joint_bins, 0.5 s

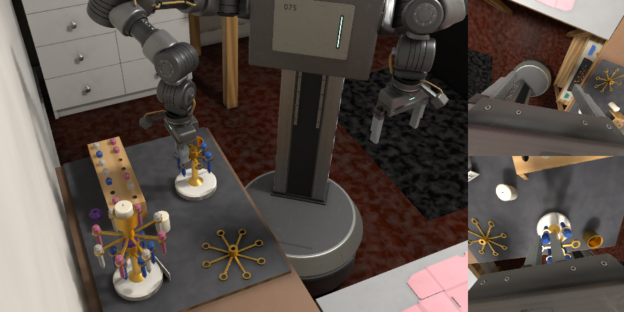R joints 112 37 -121 115 -67 9 33, 479 -273 164, 0 0 -100, -75 -67 0, 17. L joints 140 34 -125 128 -62 29 -139, 419 249 312, 0 0 -100, 67 -74 0, 110. Torso joints 685. Base. Camera 1465 125 1116, -72 -19 -67, -25 97 0

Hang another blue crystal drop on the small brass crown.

124 126 123 126 133 124 127 74 128 128 128 128 128 128 128 255 128 128 128 128
